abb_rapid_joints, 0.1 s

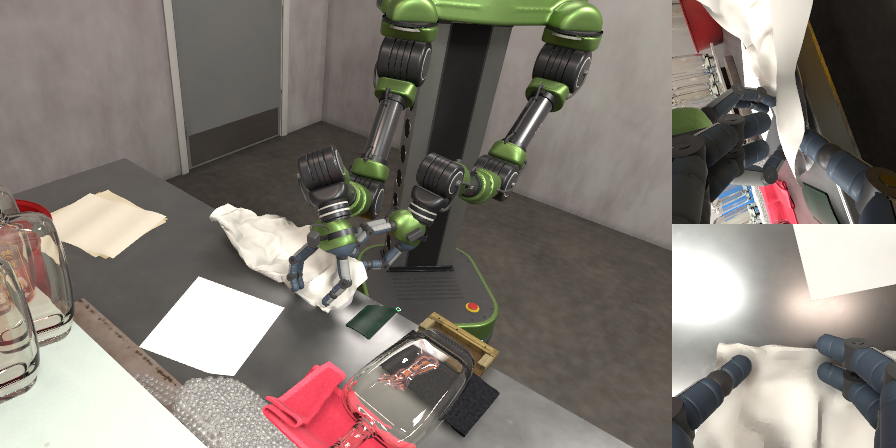R joints 29 34 99 33 -102 103, 641 -489 780, 30 -32 -90, -60 -80 8, 48, tips 0 -33 145, 12 32 146, -12 32 146. L joints -47 45 72 3 -89 -34, 572 -392 808, 26 -87 -41, 12 45 -89, 20, tips 0 19 146, 12 -18 147, -12 -18 147. Torso joints 335. Camera 1350 -570 1403, -83 13 -55, 11 99 7
T_ROB_R: MoveAbsJ [29.2,33.5,99.1,33.0,-101.8,103.3], vmax, fine, tool0;
T_ROB_R: g_MoveTo 48.3;
T_ROB_R: Set_thumb [0.0,-33.2,145.3];
T_ROB_R: Set_index [11.5,32.2,146.4];
T_ROB_R: Set_middle [-11.5,32.3,146.4];
T_ROB_L: MoveAbsJ [-46.7,45.4,71.7,3.3,-89.1,-34.3], vmax, fine, tool0;
T_ROB_L: g_MoveTo 20.2;
T_ROB_L: Set_thumb [0.0,19.3,145.7];
T_ROB_L: Set_index [11.5,-18.1,146.8];
T_ROB_L: Set_middle [-11.5,-17.9,146.7];
Set_torso [335.0];

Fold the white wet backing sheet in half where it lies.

T_ROB_R: MoveAbsJ [29.2,33.5,98.9,32.8,-102.0,103.2], vmax, fine, tool0;
T_ROB_R: g_MoveTo 49.1;
T_ROB_R: Set_thumb [0.0,-33.6,145.8];
T_ROB_R: Set_index [11.5,32.3,146.3];
T_ROB_R: Set_middle [-11.5,33.0,146.4];
T_ROB_L: MoveAbsJ [-46.7,45.4,71.5,3.4,-89.0,-34.3], vmax, fine, tool0;
T_ROB_L: g_MoveTo 17.8;
T_ROB_L: Set_thumb [0.0,17.3,145.7];
T_ROB_L: Set_index [11.5,-16.1,146.8];
T_ROB_L: Set_middle [-11.5,-15.9,146.7];
